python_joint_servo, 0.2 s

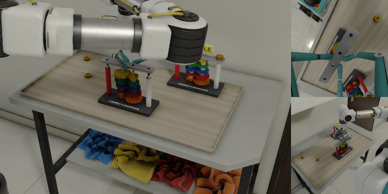R joints 84 57 -81 126 84 -93 62, 506 -220 138, 0 0 -100, 99 10 0, 28, tips 0 -30 167, 13 9 167, -13 9 167. Torso joints 289. Base. Camera -379 -822 739, 71 43 -55, 52 -85 0
arm.servo_j([1.460, 0.994, -1.416, 2.194, 1.469, -1.631, 1.089])
arm.gripper.move(0.028)
arm.move_thumb(0.000, -0.030, 0.167)
arm.move_index(0.013, 0.009, 0.167)
arm.move_middle(-0.013, 0.009, 0.167)
torso.move(0.289)
base.move(0.000, 0.000, 0.000)

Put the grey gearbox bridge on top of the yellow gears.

arm.servo_j([1.449, 0.988, -1.427, 2.190, 1.448, -1.628, 1.091])
arm.gripper.move(0.013)
arm.move_thumb(0.000, -0.021, 0.164)
arm.move_index(0.013, 0.002, 0.165)
arm.move_middle(-0.012, 0.003, 0.165)
